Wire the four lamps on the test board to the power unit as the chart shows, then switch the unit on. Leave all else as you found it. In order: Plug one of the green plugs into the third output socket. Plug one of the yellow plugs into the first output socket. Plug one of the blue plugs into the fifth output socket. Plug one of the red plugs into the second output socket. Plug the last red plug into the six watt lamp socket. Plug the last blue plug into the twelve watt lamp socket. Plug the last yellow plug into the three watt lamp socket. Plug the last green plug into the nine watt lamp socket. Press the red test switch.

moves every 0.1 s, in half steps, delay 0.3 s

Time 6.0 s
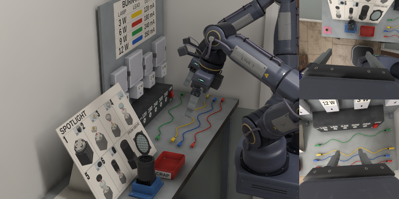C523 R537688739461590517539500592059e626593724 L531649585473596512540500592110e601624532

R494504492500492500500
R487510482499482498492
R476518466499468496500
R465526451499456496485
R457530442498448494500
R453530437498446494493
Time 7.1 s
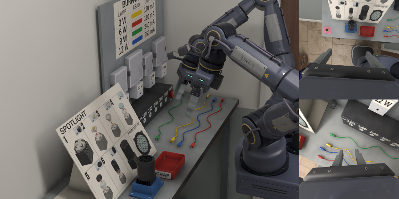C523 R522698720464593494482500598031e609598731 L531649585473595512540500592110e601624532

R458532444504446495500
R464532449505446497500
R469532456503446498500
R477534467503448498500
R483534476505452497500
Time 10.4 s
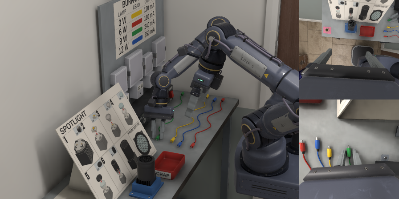C523 R504730695493597475404500528015e568633740 L531649585473596512540500592110e601624532

R502492499
R503484500500504500500
R503474505500514500500
R507468510498526501500
R511468519498540501500
R515474531500552500500
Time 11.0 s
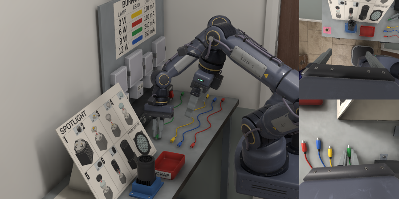C523 R504728695492597475405500530012e568632740 L531649585473596512540500592110e601624532

R517480542500556500500
R521484554500556500500
R523488564500556500500
R525492570500556500500
R525498573500556500500
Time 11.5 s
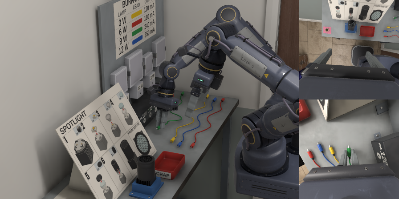C523 R506722702483596479423500564012e576621739 L531649585473596512540499592110e601624532

R525500578500558500500
R523502577500556500500
R517502576500556500500
R511504571500556500500
R505506565502556499500
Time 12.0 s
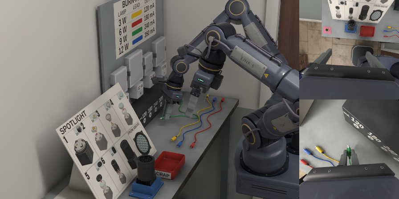C523 R513720723474596492472500596012e585613738 L531649585473596512540500592110e601624532

R496508557502554499500
R489508550501552502500
R487506534501538502500
R489504520500524500500
R494500512
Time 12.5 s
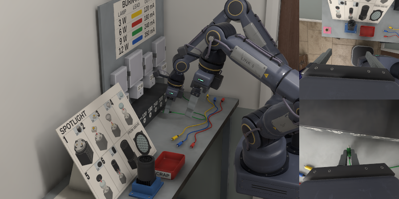C523 R514722740474596505519500598012e585611734 L531649585473596512540500592110e601624532

hold
hold
hold
hold
hold
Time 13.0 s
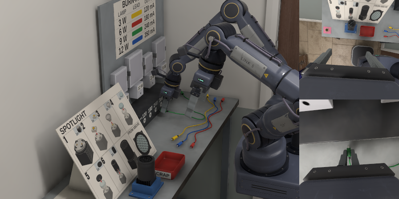C523 R511723745475596510539500592012e581612732 L531649585473596512540500592110e601624532

R504498499500502500500
hold
R502498499
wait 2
R500498503
R495498506
R492498506
R489500505
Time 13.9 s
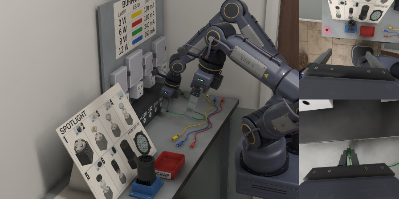C523 R511723745475596510540500592012e581612732 L531649585473596512540500592110e601624532

R487498506
R487498506
R489498505
R486498508
R483498510
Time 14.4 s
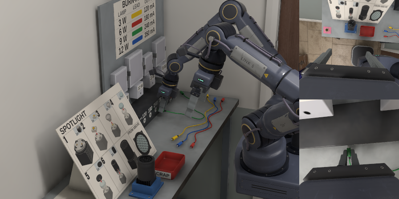C523 R509723746475596510539500592012e579613732 L531649585473596512540500592110e601624532

R481498508
R483498510
R489498505
R497498502
R504498499
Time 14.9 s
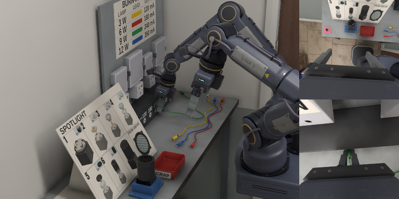C523 R506723747477597510539500592012e578615733 L531649585473595512540500592110e601624532

R506498498
hold
hold
R506498498500498500514
hold
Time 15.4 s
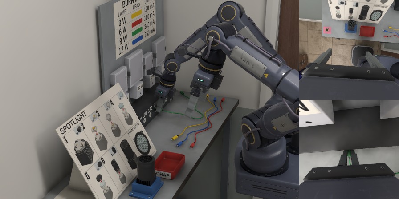C523 R506723747475596510540500592012e578614733 L530649585473596512540500592110e601624532

hold
hold
hold
hold
R500498500
R504490499
